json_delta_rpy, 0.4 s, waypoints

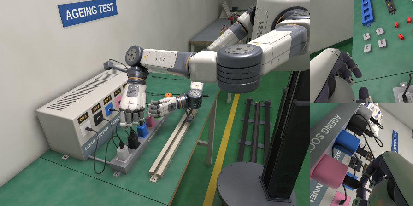R 605 152 121, 95 -29 -11, 29 96 4, 0, tips 17 36 105, 19 53 106, 6 43 68, -10 42 60, -22 40 55. L 615 408 214, 12 0 -99, 1 -100 0, 10, tips 18 -29 106, 18 -65 108, 7 -44 74, -10 -40 66, -21 -39 59. Base. Camera 423 957 608, 15 -86 -49, -99 -14 -7

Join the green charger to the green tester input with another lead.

{"right": {"position": {"x": -27.1, "y": 8.7, "z": 4.9}, "rotation": {"roll": 0.0, "pitch": 0.5, "yaw": 0.0}, "grip": 0.12, "thumb": {"thumb_x": 0.6, "thumb_y": -7.7, "thumb_z": 1.7}, "index": {"index_x": -1.9, "index_y": 12.5, "index_z": 1.9}, "middle": {"middle_x": 0.0, "middle_y": 0.4, "middle_z": 3.9}, "ring": {"ring_x": 0.0, "ring_y": -1.5, "ring_z": 6.8}, "little": {"little_x": 0.7, "little_y": -1.3, "little_z": 4.4}}, "left": {"position": {"x": -0.5, "y": 0.2, "z": 0.4}, "thumb": {"thumb_x": 0.0, "thumb_y": 0.8, "thumb_z": 0.2}, "index": {"index_x": 0.2, "index_y": 0.0, "index_z": 0.1}, "middle": {"middle_x": -0.1, "middle_y": -0.3, "middle_z": -0.4}, "ring": {"ring_x": 0.0, "ring_y": -0.1, "ring_z": 0.1}, "little": {"little_x": 0.6, "little_y": -0.7, "little_z": -0.6}}}
